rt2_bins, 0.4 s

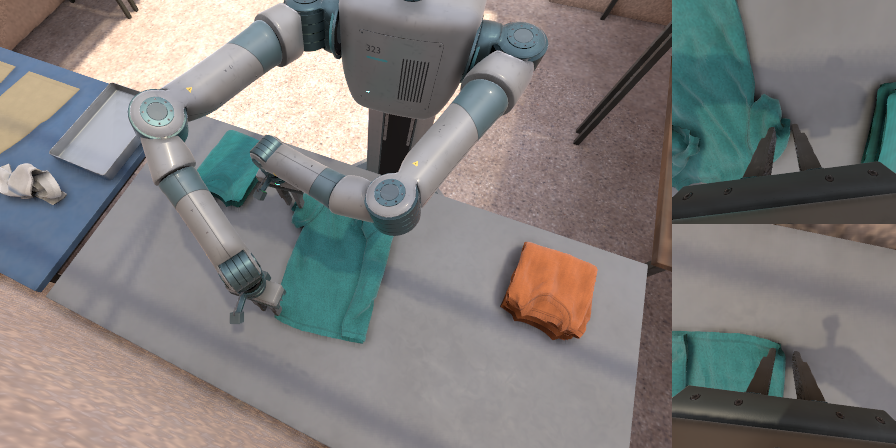R 704 -165 36, 11 7 -99, 0 -100 -7, 30. L 383 -222 36, -4 7 -100, 0 -100 -7, 30. Base. Camera 793 110 979, -37 -18 -91, -32 95 -6

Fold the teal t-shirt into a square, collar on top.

0 127 130 123 128 128 128 195 128 128 122 128 128 128 195 128 128 128
